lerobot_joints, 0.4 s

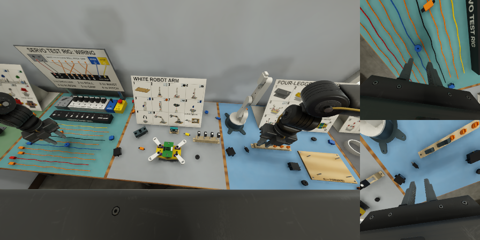R joints 105 64 -122 133 -72 -7 -5, 356 -393 945, 0 0 -100, -32 -95 0, 23. L joints 98 76 -123 82 -65 6 144, 403 643 892, 0 -1 -100, 74 -67 0, 35. Torso joints 786. Base. Head 0 55. Camera 122 0 1471, 57 0 -82, 0 -100 0
{"right_j1.pos": 104.9, "right_j2.pos": 64.5, "right_j3.pos": -121.5, "right_j4.pos": 133.2, "right_j5.pos": -72.3, "right_j6.pos": -7.4, "right_j7.pos": -5.3, "right_grip.pos": 21, "left_j1.pos": 97.8, "left_j2.pos": 75.9, "left_j3.pos": -122.7, "left_j4.pos": 81.5, "left_j5.pos": -65.5, "left_j6.pos": 6.1, "left_j7.pos": 143.8, "left_grip.pos": 32, "t1.pos": 786.2, "forward.pos": 0.0, "left.pos": 0.0, "turn_left.pos": 0.0, "pan.pos": 0.1, "tilt.pos": 54.9}

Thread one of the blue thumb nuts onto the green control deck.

{"right_j1.pos": 104.9, "right_j2.pos": 64.5, "right_j3.pos": -121.5, "right_j4.pos": 133.3, "right_j5.pos": -72.3, "right_j6.pos": -7.5, "right_j7.pos": -5.3, "right_grip.pos": 21, "left_j1.pos": 88.5, "left_j2.pos": 72.8, "left_j3.pos": -122.8, "left_j4.pos": 74.2, "left_j5.pos": -56.4, "left_j6.pos": 8.4, "left_j7.pos": 146.0, "left_grip.pos": 32, "t1.pos": 786.3, "forward.pos": 0.0, "left.pos": 0.0, "turn_left.pos": 0.0, "pan.pos": 0.1, "tilt.pos": 54.9}
